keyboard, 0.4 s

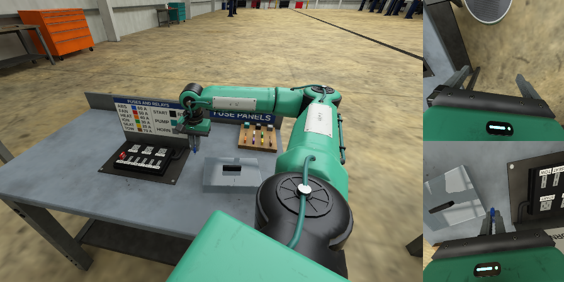R -61 460 563, 0 100 0, -98 0 20, 7. L -440 205 11, 0 100 0, -53 0 -85, 110. Base. Head -58 37. Camera 577, 0 61 80, 100 0 0

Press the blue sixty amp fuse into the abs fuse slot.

R> a98 w4 x7
